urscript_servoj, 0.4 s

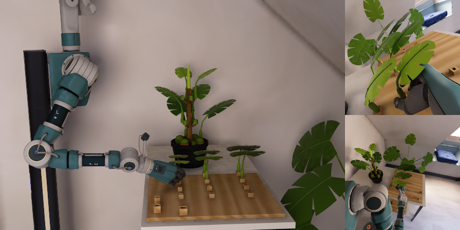R joints -36 12 23 118 47 -25 45, 389 -300 53, 67 54 -51, 61 -79 -4, 15, tips 15 26 124, 15 68 126, 6 44 74, -10 40 66, -21 39 60. Torso joints 738. Base. Camera -196 -1810 594, 35 92 -19, 93 -36 -2
servoj([-0.6244, 0.2063, 0.3949, 2.0523, 0.8147, -0.4337, 0.7863])
rq_move(215)
set_thumb([0.015, 0.026, 0.124])
set_index([0.015, 0.068, 0.126])
set_middle([0.006, 0.044, 0.074])
set_ring([-0.010, 0.040, 0.066])
set_little([-0.021, 0.039, 0.060])
set_torso([0.738])
set_base([0.000, 0.000, 0.0000])

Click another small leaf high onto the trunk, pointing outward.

servoj([-0.6256, 0.2070, 0.3956, 2.0530, 0.8156, -0.4336, 0.7863])
rq_move(239)
set_thumb([0.015, 0.031, 0.124])
set_index([0.015, 0.060, 0.126])
set_little([-0.021, 0.039, 0.059])
set_base([0.000, 0.000, -0.0001])
